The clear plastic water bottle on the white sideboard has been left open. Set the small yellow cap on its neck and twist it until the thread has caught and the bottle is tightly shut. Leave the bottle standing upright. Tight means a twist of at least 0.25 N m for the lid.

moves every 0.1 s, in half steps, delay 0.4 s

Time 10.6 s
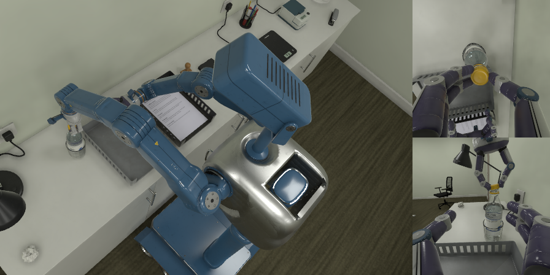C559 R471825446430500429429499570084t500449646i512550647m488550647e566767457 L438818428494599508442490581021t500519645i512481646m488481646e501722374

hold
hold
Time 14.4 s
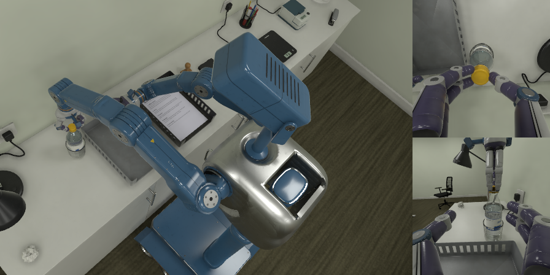C559 R471825446430500429429499570084t500449646i512550647m488550647e566767457 L438819427502600501419502441021t500520645i512481646m488481646e499727377

L519442490498488498500
L525456492498484498500
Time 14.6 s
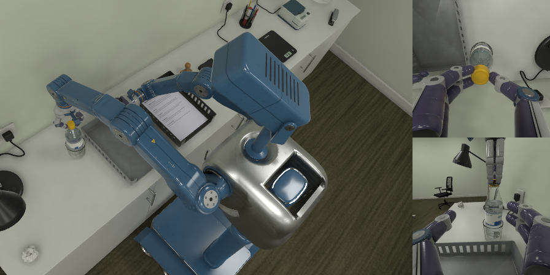C559 R471825446430500428428499570084t500449646i512550647m488550647e566767457 L437812427502600502419503441021t500520645i512481646m488481646e500724375

L538466495500480498500
L552482496500480498500
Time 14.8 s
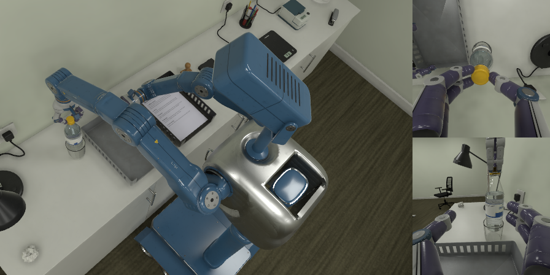C559 R471825446430500428428499570084t500449646i512550647m488550647e566767457 L437803427502600502420503440021t500520645i512481646m488481646e502721374

L564498501500476500500
L573506508500472500500
